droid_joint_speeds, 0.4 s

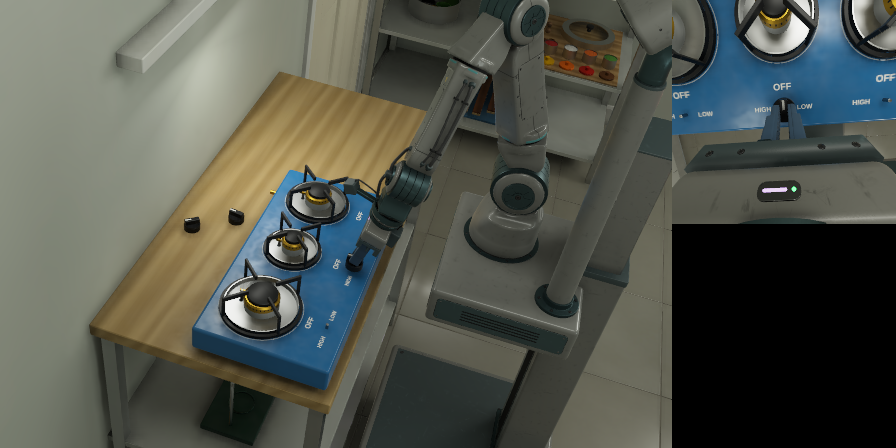R joints -3 12 47 142 -55 28 99, 330 219 109, 31 0 -95, -1 -100 0, 11. Torso joints 538. Base. Camera 142 1412 1246, 15 -74 -66, -95 -29 11

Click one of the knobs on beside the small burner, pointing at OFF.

[0.01, 0.09, 0.03, 0.01, -0.20, 0.02, 0.20, 1.00, -0.001, 0.000, 0.000, 0.000]
